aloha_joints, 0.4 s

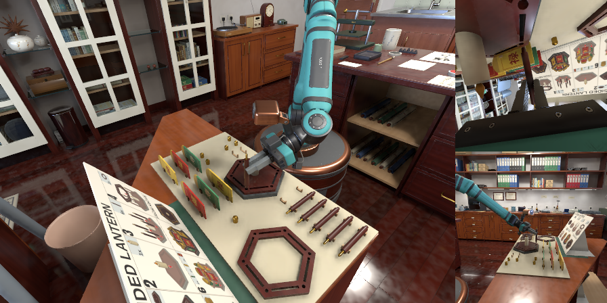R joints -27 10 118 -92 51 122, 787 171 119, 80 -46 -37, 50 87 0, 13. Base. Camera 1198 474 546, -59 -55 -58, -65 76 -5
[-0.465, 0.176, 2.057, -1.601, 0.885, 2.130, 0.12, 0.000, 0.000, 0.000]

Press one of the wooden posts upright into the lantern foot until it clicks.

[-0.466, 0.185, 2.064, -1.607, 0.894, 2.148, 0.00, 0.000, 0.000, 0.000]
